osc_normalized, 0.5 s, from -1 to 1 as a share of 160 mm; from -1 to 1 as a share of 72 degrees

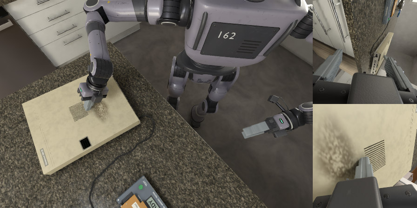R 375 -551 991, 34 -45 -83, 50 -66 56, 0. L 431 89 1009, 30 -83 -47, 16 -44 89, 94. Camera 620 -257 1598, -42 -2 -91, -9 100 3

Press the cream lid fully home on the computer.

[0.000, 0.000, 0.000, -0.004, 0.004, 0.000, 0.89, 0.000, 0.000, 0.000, 0.000, 0.000, 0.000, -1.00]
